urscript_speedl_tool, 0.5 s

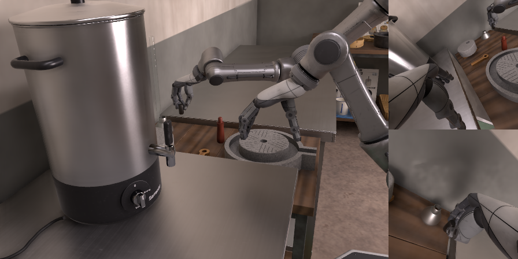R -74 488 1277, -12 99 5, -86 -13 49, 11, tips 16 36 133, 25 65 136, 6 63 134, -11 59 132. L 169 367 749, 0 100 0, 96 0 -28, 104, tips 9 10 133, 25 -112 135, 6 -113 135, -11 -113 131. Base. Camera 1366, -2 42 91, 100 5 0

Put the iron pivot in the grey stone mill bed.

speedl(in_tool([0.039, -0.110, -0.089, 0.02, 0.09, -0.72]), a=5) # right
rq_move(255) # right
set_thumb([0.000, 0.000, 0.000]) # right
set_index([0.000, 0.000, 0.000]) # right
set_middle([0.000, 0.000, 0.000]) # right
set_ring([0.000, 0.000, 0.000]) # right
speedl(in_tool([0.000, 0.000, 0.000, 0.00, 0.00, 0.00]), a=5) # left
rq_move(0) # left
set_thumb([0.000, 0.000, 0.000]) # left
set_index([0.000, 0.000, 0.000]) # left
set_middle([0.000, 0.000, 0.000]) # left
set_ring([0.000, 0.000, 0.000]) # left
set_base([0.000, 0.000, 0.000])
